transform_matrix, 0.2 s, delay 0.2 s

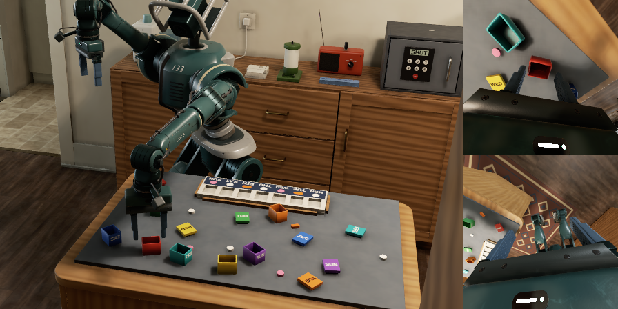R 415 31 296, 0 0 -100, 0 -100 0, 110. L 503 609 66, 0 -1 -100, 93 -38 0, 58. Base. Camera 1060 1808 905, -50 -75 -43, -84 54 3
right matrix: 1.000 0.000 0.000 0.415 0.000 -1.000 0.001 0.031 0.000 -0.001 -1.000 0.296; gripper: 0.110
left matrix: 0.376 0.927 -0.004 0.503 0.927 -0.376 -0.006 0.609 -0.007 -0.001 -1.000 0.066; gripper: 0.058
base: 0.000 0.000 0.000

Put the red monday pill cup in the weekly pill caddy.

right matrix: 1.000 0.000 0.000 0.415 0.000 -1.000 0.000 0.031 0.000 0.000 -1.000 0.296
left matrix: 0.376 0.927 -0.004 0.500 0.927 -0.376 -0.007 0.611 -0.008 -0.001 -1.000 0.044
